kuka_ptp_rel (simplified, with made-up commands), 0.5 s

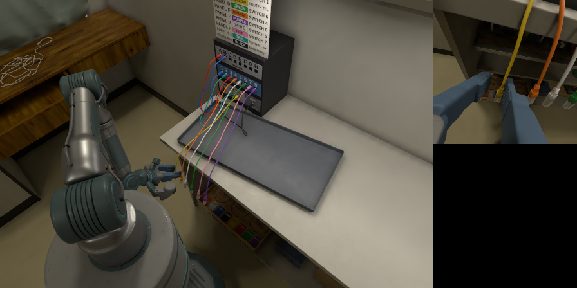R joints -63 81 121 -123 62 25, 363 250 654, 78 -9 -62, -13 -99 -2, 27. Torso joints 221. Base. Camera 61 -424 1681, 40 50 -77, 70 -71 -9

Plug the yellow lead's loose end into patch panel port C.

PTP_REL {A1 0.01, A2 0.00, A3 -0.05, A4 0.08, A5 -0.07, A6 -0.16}
GRIP(0.9)
